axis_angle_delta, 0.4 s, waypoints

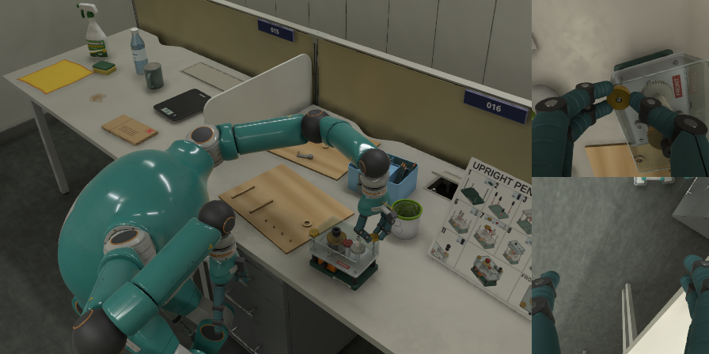R 343 -265 226, 0 0 -100, 0 100 0, 126, tips 0 -75 146, 12 74 147, -12 74 147. L 603 114 130, 3 2 -100, -73 -68 -3, 15, tips 0 17 145, 12 -15 146, -12 -15 146. Base. Camera 731 -1062 1196, -27 76 -59, 96 28 -7

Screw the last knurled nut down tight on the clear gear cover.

right position: 0.0 0.0 0.0
left position: -0.1 0.2 0.1; rotation: 0.01 -0.01 -1.00 54.8; gripper: 0.0; thumb: 0.0 -1.4 -0.6; index: 0.0 1.0 -0.4; middle: 0.0 1.1 -0.4
base: 0.0 0.0 0.0
